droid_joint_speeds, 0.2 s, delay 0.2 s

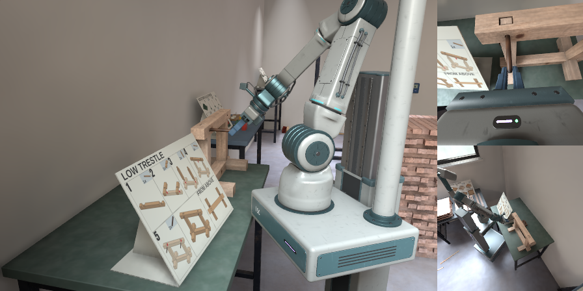R joints 6 -23 -82 142 37 23 88, 151 -355 249, 59 -34 -73, -51 -86 0, 11. Torso joints 507. Base. Camera 541 771 526, -27 -92 -27, -96 29 0

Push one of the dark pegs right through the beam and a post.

[-0.15, 0.02, -0.08, -0.04, 0.04, -0.03, 0.02, 1.00, 0.000, 0.000, 0.000, 0.00]
